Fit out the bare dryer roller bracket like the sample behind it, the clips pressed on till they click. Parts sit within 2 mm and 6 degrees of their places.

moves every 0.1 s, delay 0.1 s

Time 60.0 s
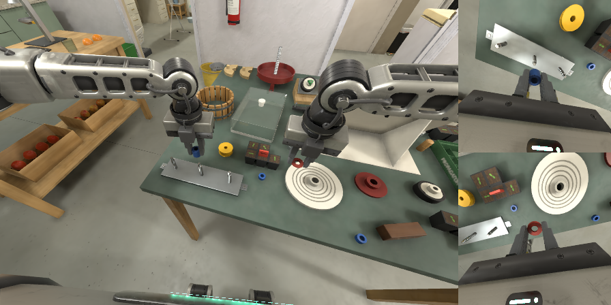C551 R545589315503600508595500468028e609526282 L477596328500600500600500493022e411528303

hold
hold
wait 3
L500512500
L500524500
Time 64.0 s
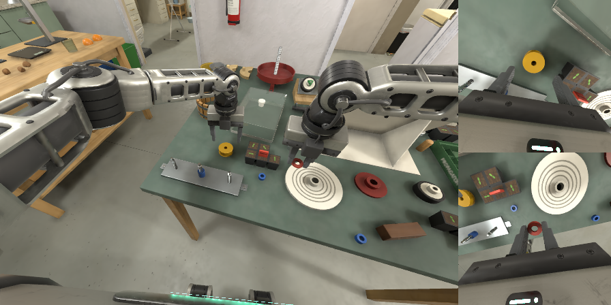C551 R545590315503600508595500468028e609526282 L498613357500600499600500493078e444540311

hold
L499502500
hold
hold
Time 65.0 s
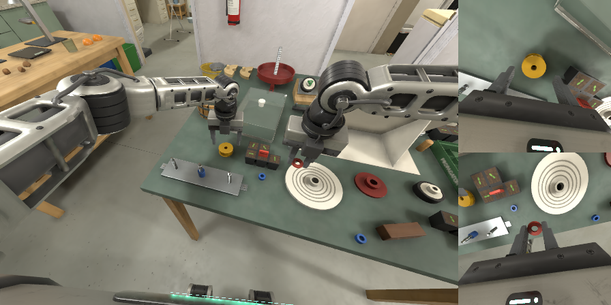C551 R545590315503600508595500468028e609526282 L497618357500600500600500493078e446543311

L499522501
L500520500
L500518500
L501510500
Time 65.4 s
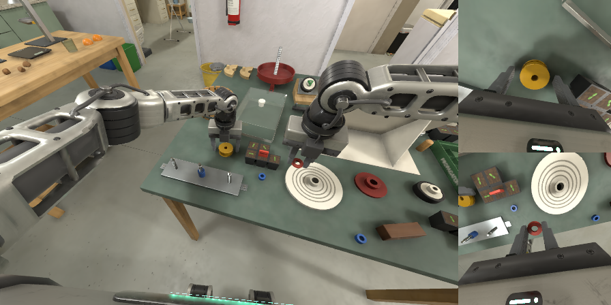C551 R545590315503600508595500468028e609526282 L497628358500600500600500493078e449548310

L500503500
hold
L500500501500500500460
L500500500500500500460
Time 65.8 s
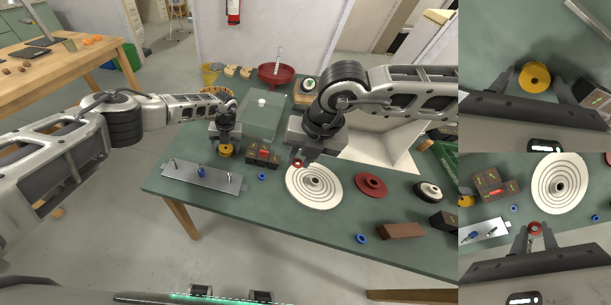C551 R545590315503600508595500468028e609526282 L497629358500600500600500493075e450550309

L500500500500500500460
L500500500500500500490
L500500500500500500490
L500500500500500500490
hold
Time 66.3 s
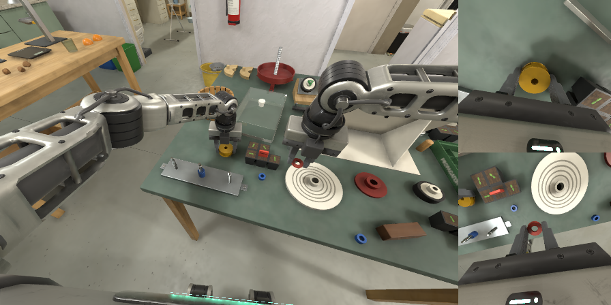C551 R545590315503600508595500468028e609526282 L497629358500600500600500493055e450550309

L500500500
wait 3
L500486500
L500471500
L500457501
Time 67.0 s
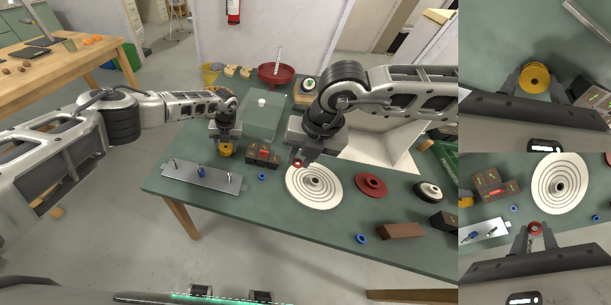C551 R545590315502600508595500468028e609526282 L497625358500600500600500493055e449549309

L499450499
L497446496
L493450490
L484465476
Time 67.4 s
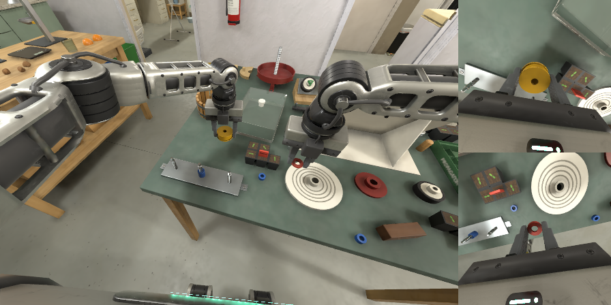C551 R545590315502600508595500468028e609526282 L496604357500600500600500493055e442537312

L475481464
L469493457
L469500456e454493487
L471506458e461496486
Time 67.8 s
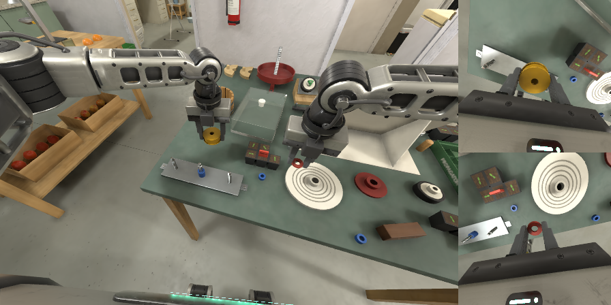C551 R545590315502600508595500468028e609526282 L486596341500600501600500493055e425531309

L474512463
L484517477
L494518491
L500512498
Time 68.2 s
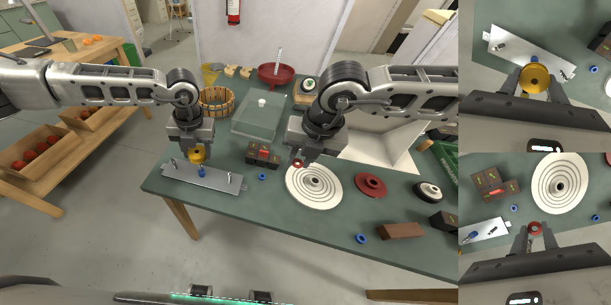C551 R545590315503600508595500468028e609526282 L477602328500600500600500493055e411531304

L500504500
hold
hold
hold
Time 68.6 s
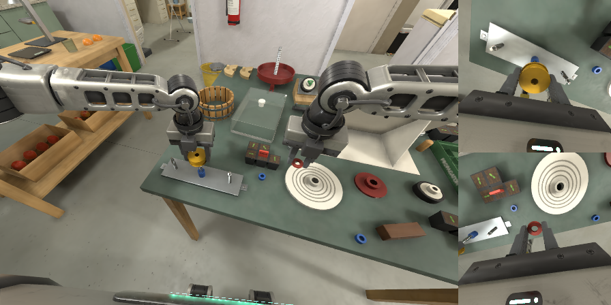C551 R545590315503600508595500468028e609526282 L477604328500600500600500493055e411532303

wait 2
L501508501
L501515501
L500516500
L500512500
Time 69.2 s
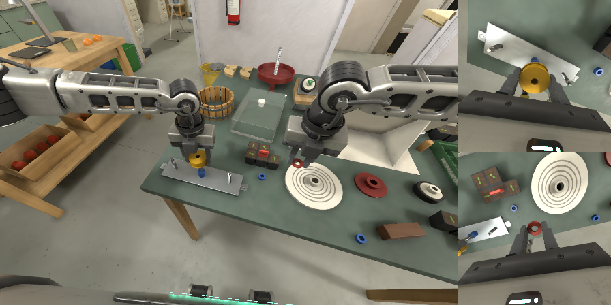C551 R545590315503600508595500468028e609526282 L477607329500600500600500493055e412534304

L500511500
L500512500
L500516500
L500519500
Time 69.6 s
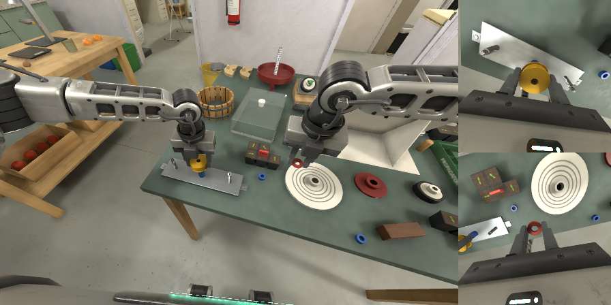C551 R545590315503600508595500468028e609526282 L477612329500600500600500493055e412537304

L500518500
L500514500
L500507500
hold
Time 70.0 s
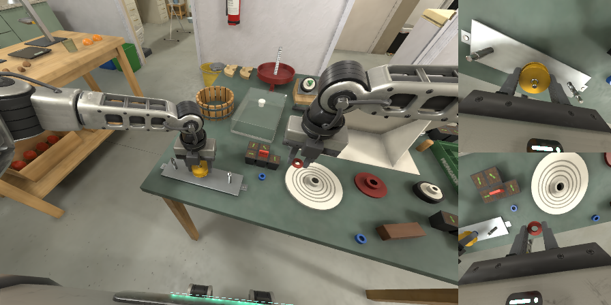C551 R545590315503600508595500468028e609526282 L477620329500600500600500493055e414540304

L500501500
hold
L500501500500500500515
hold
hold
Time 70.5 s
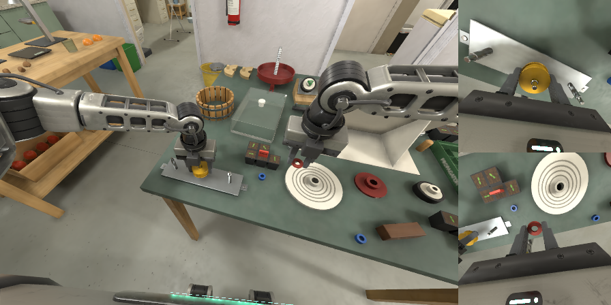C551 R545590315503600508595500468028e609526282 L477620329500600500600500493068e414541304

hold
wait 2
L500498500
L500486500
R498500500 L499472500
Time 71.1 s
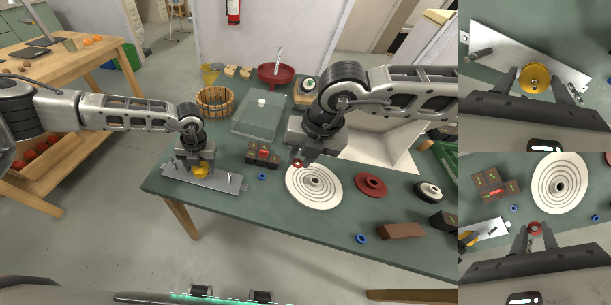C551 R545590315503600508595500468028e609526282 L477619328500600500600500493070e414541304

R488500502 L492460501500499500500
R476500505 L482456501500498500500
R463500508 L466465503500497500500
R454500510 L453479503500496500500e465486477
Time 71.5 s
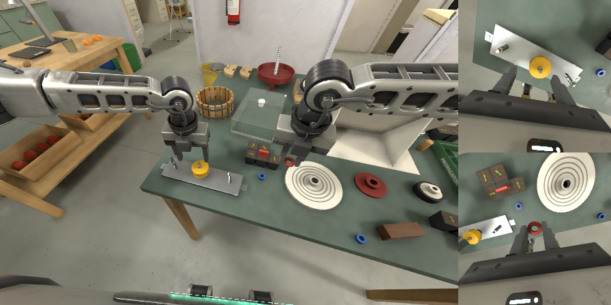C551 R538590316503600508595500468028e605526286 L471602329500600500600500495070e408533302

R450501510 L447488503500495500500e464491471
R450501510 L446490503499495500500e465494469
R451500510 L446491504499495500500e469497469
R451499511 L445491504500495501500e473497469
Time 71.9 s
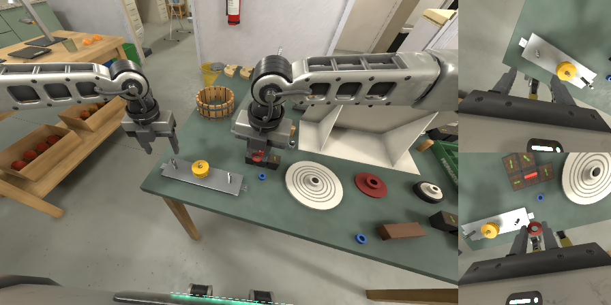C551 R517590321503600508595500468028e587527297 L449597330501600500600499502070e393529290

R450500510 L445491503500495501500e477497470
R450501510 L446490504500495500500
R451501510 L446491504500495500500
R452501510 L448491504500495501500
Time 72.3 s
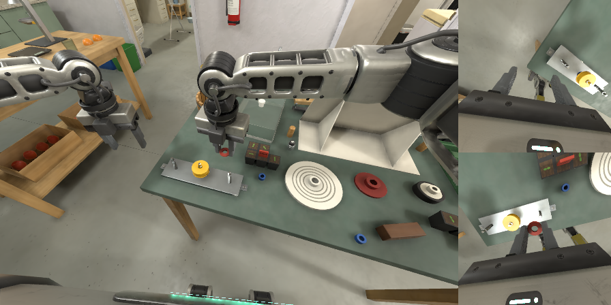C551 R495590325503600507595500468028e566528303 L425593332501600500600499510070e382528277

R456507510 L457492503500496501500
R463513508 L469494502
R479516505 L483497501500499500500
R493515503500500500500
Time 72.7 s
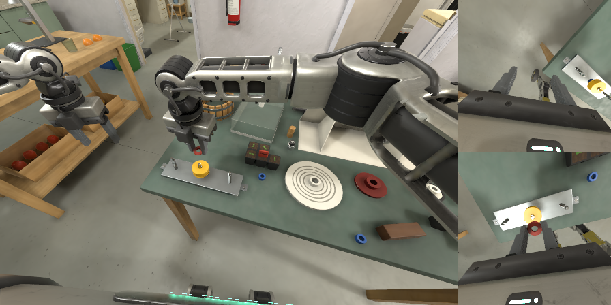C551 R477594328503600507595500468028e546531303 L409590333500600500599500514070e378528268

R500510502
hold
hold
hold
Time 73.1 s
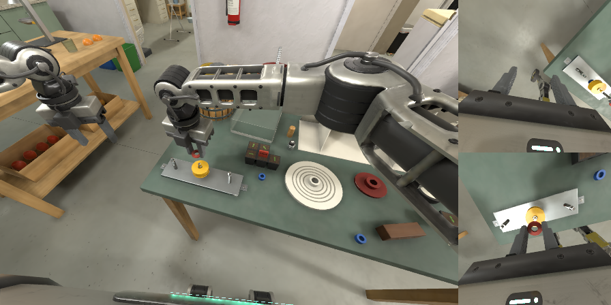C551 R477598329503600507595500468028e543533303 L408590333500600500599500515070e378528267

hold
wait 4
R500512500
R501523500
R500526500
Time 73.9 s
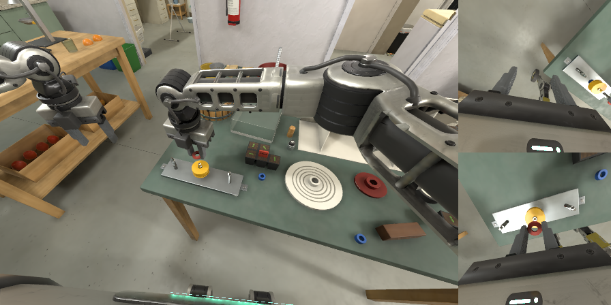C551 R477601329503600507595499468028e543534303 L408590333500600500599500515070e378528268

R500522500
R500517499
R500512500
R500510500
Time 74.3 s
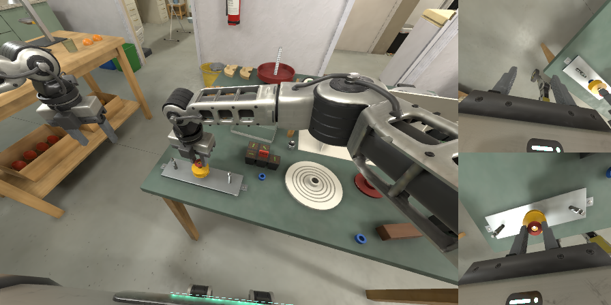C551 R477609329503600507595500468028e542539302 L408590333500600500599500515070e378528268

R500509500
R500509500
R500508500
R500505500
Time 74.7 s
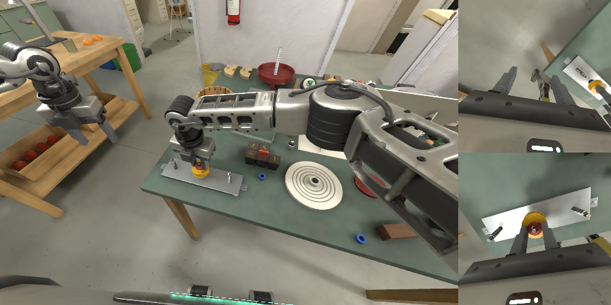C551 R477613329503600507595500468028e542541302 L408590333500600500599500515070e378528268

hold
hold
R501501500500500500515
hold
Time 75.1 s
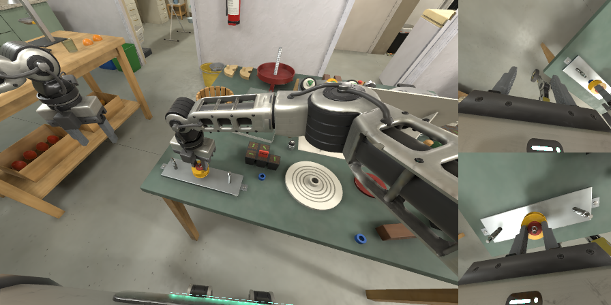C551 R477614329503600507595500468029e542542301 L408590333500600500599500515070e378528268

hold
hold
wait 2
R501495500 L506501500500500500476
R504482498 L518502499
